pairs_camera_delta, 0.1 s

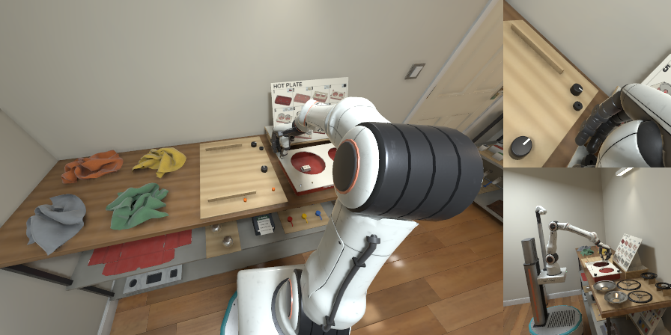R 137 -76 822, 1 70 71, -38 -66 65, 26, tips 21 42 177, 34 89 178, 9 89 178, -14 57 94, -30 55 85. Base. Head -5 45. Camera 621, 0 -71 -71

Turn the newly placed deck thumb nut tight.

position x=+19 y=+3 z=-4 rotation rx=+0.1 ry=-0.1 rz=+0.1 grip=-1 thumb thumb_x=+1 thumb_y=+1 thumb_z=+0 index index_x=+0 index_y=+0 index_z=+0 middle middle_x=+0 middle_y=-1 middle_z=+0 ring ring_x=+0 ring_y=+1 ring_z=-1 little little_x=+0 little_y=+0 little_z=+0 | base forward=+0 left=+0 turn_left=+0.0 | head pan=+0.0 tilt=-0.2
